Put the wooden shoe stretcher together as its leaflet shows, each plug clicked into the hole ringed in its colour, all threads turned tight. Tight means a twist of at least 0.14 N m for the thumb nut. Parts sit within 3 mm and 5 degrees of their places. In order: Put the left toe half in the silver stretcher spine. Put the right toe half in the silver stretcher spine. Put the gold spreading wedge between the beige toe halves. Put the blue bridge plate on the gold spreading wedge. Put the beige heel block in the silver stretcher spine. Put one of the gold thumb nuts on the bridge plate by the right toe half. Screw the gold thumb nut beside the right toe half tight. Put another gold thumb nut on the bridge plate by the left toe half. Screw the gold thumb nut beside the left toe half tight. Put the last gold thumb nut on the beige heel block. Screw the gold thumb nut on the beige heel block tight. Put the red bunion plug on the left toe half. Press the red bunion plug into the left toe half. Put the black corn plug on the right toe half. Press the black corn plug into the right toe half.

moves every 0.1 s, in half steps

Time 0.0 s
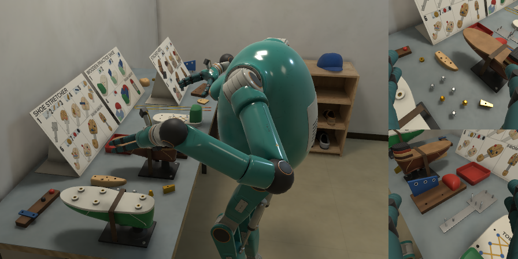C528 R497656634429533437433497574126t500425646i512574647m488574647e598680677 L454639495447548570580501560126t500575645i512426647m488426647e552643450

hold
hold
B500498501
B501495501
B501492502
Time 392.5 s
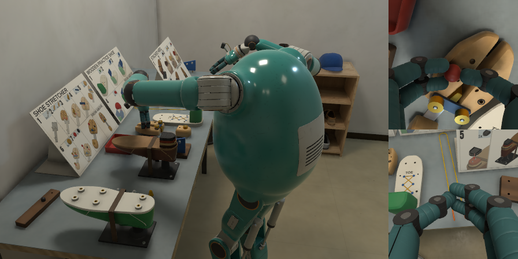C528 R524654688425564517522500597000t500495645i512503646m488504646e637640663 L443698627501600496477504597011t500516629i512487630m488488630e447627556

hold
Lt500496499i500504498m500505498
Lt500491495i500508495m500509495
Lt500486492i500513493m500513493
hold
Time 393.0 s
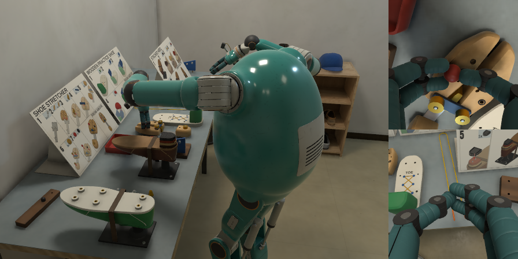C528 R524654688425564517522500597000t500495645i512503646m488504646e637640663 L443698627501600496477505597009t500514628i512487630m488488630e447627556

hold
Lt500488495i500514492m500514492
L498502502
L498504502t500489495
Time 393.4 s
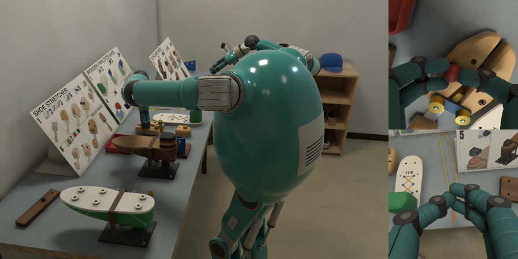C528 R524653688425564517522500597000t500495645i512503646m488504646e637640663 L443698627501600496477505597008t500513628i512487631m488488630e447627556

L498506502
L498508502
L498510502
L500510502
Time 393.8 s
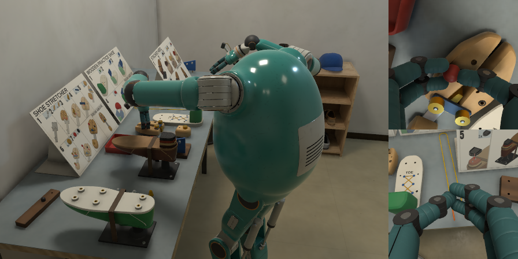C528 R524654687425564517522500597000t500495645i512503646m488504646e637640663 L443699627501600496477504597008t500513627i512487631m488488630e447627556

L500510502
L500512502
hold
L498512502
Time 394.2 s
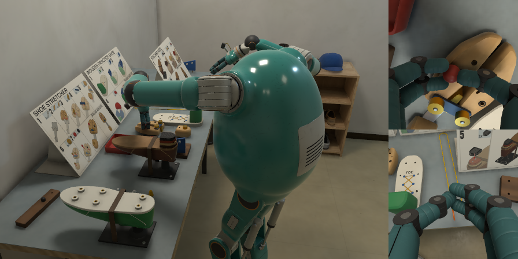C528 R524654687425564517522500597000t500495645i512503646m488504646e637640663 L443699627501600496477504597008t500512627i512487630m488488630e448627556

Lt500490497i500515491m500514491
L498512500
hold
L500510500
L500506502
hold
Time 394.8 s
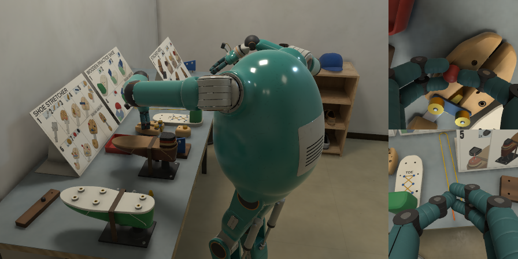C528 R524654688425564517522500597000t500495645i512503646m488504646e637640663 L443699627501600496477504597008t500512627i512487630m488488630e447627556

hold
hold
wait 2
Lt500491498i500515490
L498508500
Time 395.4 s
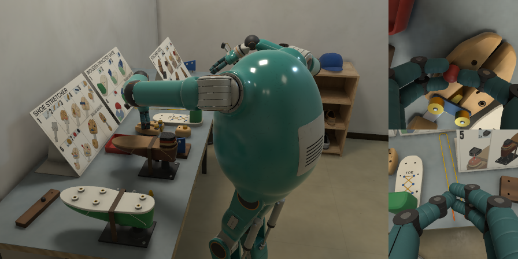C528 R524653688425564517522500597000t500495645i512503646m488504646e637640663 L443699627501600496477504597008t500513627i512487630m488488630e447627556

L498510500
hold
L500512500
hold
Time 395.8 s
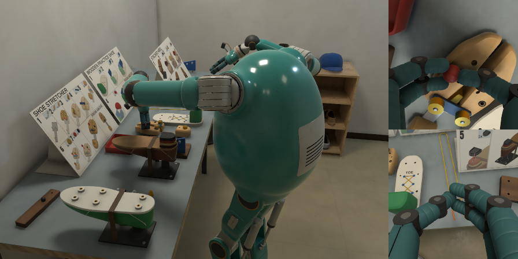C528 R524653688425564517522500597000t500495645i512503646m488504646e637640663 L443699627501600496477504597008t500513627i512487630m488488630e447627556

L500512502
L500514502498500500500
hold
L498514502
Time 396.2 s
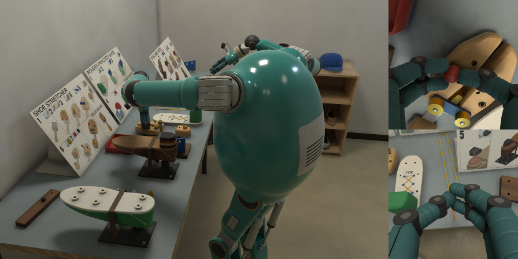C528 R524654687425564517522500597000t500495645i512503646m488504646e637640663 L443699627501600495477505597008t500513627i512487630m488488630e448627557

L498516500
hold
L500514500
L500512500
L500510500t500491499i500516489
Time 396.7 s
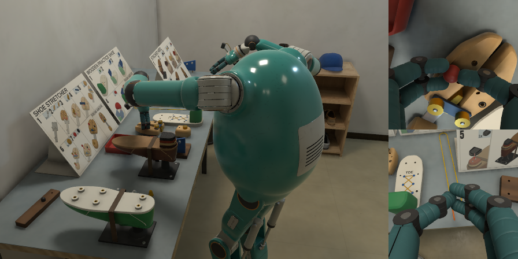C528 R524654687425564517522500597000t500495645i512503646m488504646e637640663 L443699627501600495477505597008t500513627i512487630m488488630e448628557

L500508500
hold
hold
hold
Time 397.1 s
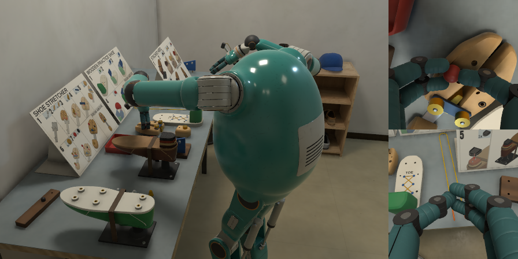C528 R524653688425564517522500597000t500495645i512503646m488504646e637640663 L443699627501600495477505597008t500513628i512488630m488488630e448627556

hold
L500506500t500495499i500509494m500508495
L500504500t500499500i500501500m500501500
Lt500501500i500499500m500499500
L500504500t500503500i500497500m500497500
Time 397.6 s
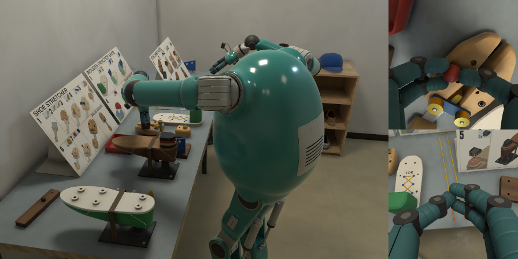C528 R524654688425564517522500597000t500495645i512503646m488504646e637640663 L443699628501600495477505597010t500514628i512487631m488487630e448627556

Lt500504500i500496500m500496500
L500502500t500506501i500494500m500494500
L500492500t500506501m500494500
L502482500t500503501m500496500
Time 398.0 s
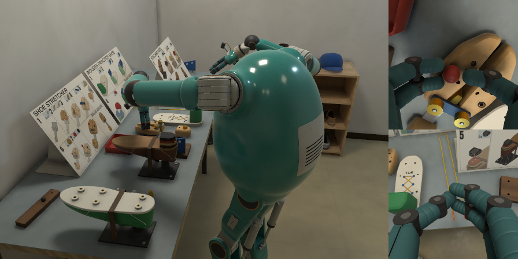C528 R523653688425564517522500597000t500495645i512503646m488504646e637640663 L443699628501600495477505597021t500520628i512481631m488482630e447627557

L502478500t500501501
L500478500
L500486500
hold
